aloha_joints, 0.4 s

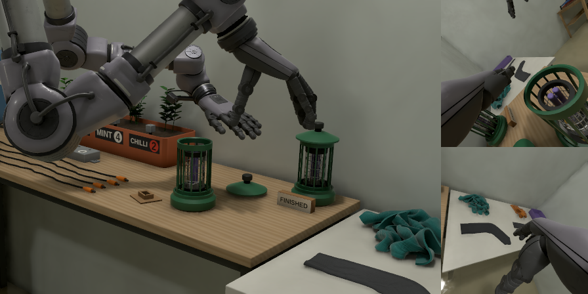R joints 8 22 126 -161 95 -167, 453 -217 1140, 0 0 -100, 100 0 0, 96, tips 15 -12 123, 26 105 124, 5 106 125, -16 106 122, -40 102 103. L joints 0 33 90 80 -62 -74, 458 337 948, 22 -19 -96, -49 83 -27, 29, tips 55 -104 74, 30 -143 97, 5 -153 102, -20 -145 98, -44 -123 84. Torso joints 650. Base. Camera 239 -1232 1362, 13 96 -25, 99 -12 4
[-0.004, 0.570, 1.563, 1.401, -1.082, -1.285, 0.31, 0.055, -0.104, 0.074, 0.030, -0.143, 0.097, 0.005, -0.153, 0.102, -0.020, -0.145, 0.098, -0.044, -0.123, 0.084, 0.141, 0.385, 2.204, -2.806, 1.658, -2.916, 1.00, 0.015, -0.012, 0.123, 0.026, 0.105, 0.124, 0.005, 0.106, 0.125, -0.016, 0.106, 0.122, -0.040, 0.102, 0.103, 0.650, 0.000, 0.000, 0.000]

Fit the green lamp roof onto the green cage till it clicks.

[0.141, 0.527, 1.396, 1.208, -1.081, -1.502, 0.30, 0.056, -0.104, 0.074, 0.030, -0.143, 0.097, 0.005, -0.153, 0.102, -0.020, -0.145, 0.098, -0.044, -0.123, 0.084, 0.140, 0.385, 2.204, -2.805, 1.658, -2.915, 1.00, 0.015, -0.012, 0.123, 0.026, 0.105, 0.124, 0.005, 0.106, 0.125, -0.016, 0.106, 0.122, -0.040, 0.102, 0.103, 0.650, 0.000, 0.000, 0.000]
